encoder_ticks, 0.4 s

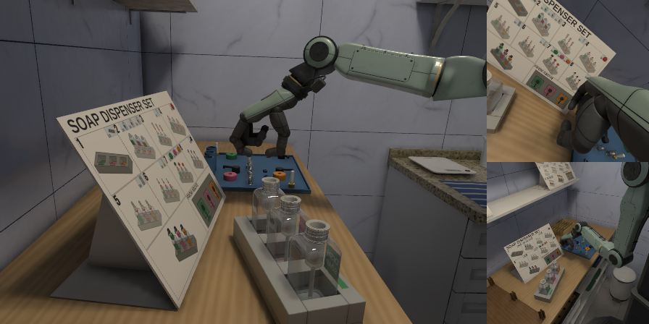R joints 3 -3 102 13 -64 -21, 552 39 127, 0 1 -100, 96 28 0, 15, tips 22 33 129, 23 80 131, 8 53 89, -13 48 79. Torso joints 834. Base. Camera 295 766 341, 36 -89 -28, -92 -39 4
2079,2016,3206,2199,1319,1810,15,22,33,129,23,80,131,8,53,89,-13,48,79,834,0,0,2048

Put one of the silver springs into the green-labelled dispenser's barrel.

2196,2095,3061,2245,1363,1712,15,22,33,129,23,80,131,8,52,89,-13,48,79,834,0,0,2048
